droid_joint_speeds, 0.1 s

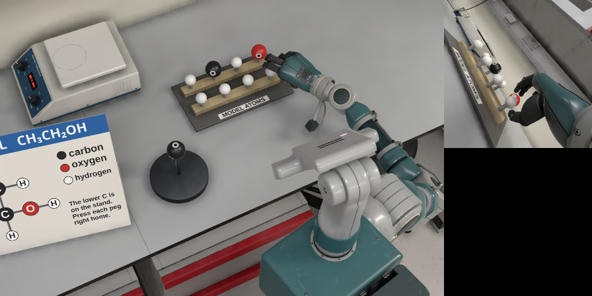R joints 4 40 6 91 100 -20 -83, 627 -377 73, 82 -6 -57, 53 45 72, 42, tips 15 18 124, 24 76 125, 6 75 125, -10 40 66, -21 39 60. Torso joints 741. Camera -275 477 1528, 45 -33 -83, -61 -79 -1

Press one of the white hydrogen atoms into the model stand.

[0.04, -0.07, 0.02, -0.08, 0.05, -0.06, -0.13, 0.56, 0.000, 0.000, 0.000, 0.000, 0.000, 0.000, 0.000, 0.000, 0.000, 0.000, 0.000, 0.000, 0.000, 0.000, 0.000, 0.000]
